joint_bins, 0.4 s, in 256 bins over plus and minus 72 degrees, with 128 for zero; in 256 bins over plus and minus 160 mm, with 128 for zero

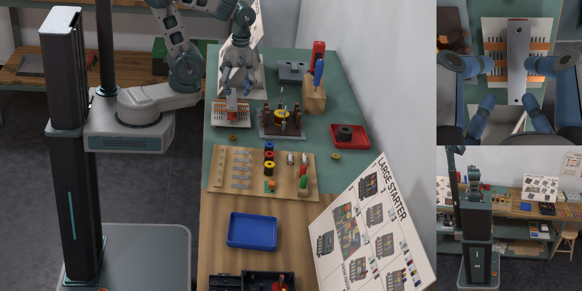R joints -25 13 -29 144 0 65 -121, 386 110 138, 0 0 -100, -69 73 0, 62, tips 0 -40 158, 40 0 157, 0 40 158, -40 0 157. Torso joints 579. Base. Camera 216 -1570 1017, 6 83 -55, 100 -3 6

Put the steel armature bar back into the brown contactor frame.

127 128 123 132 128 129 129 98 128 128 128 128 128 128 128 128 128 128 128 128 128 128 128 128
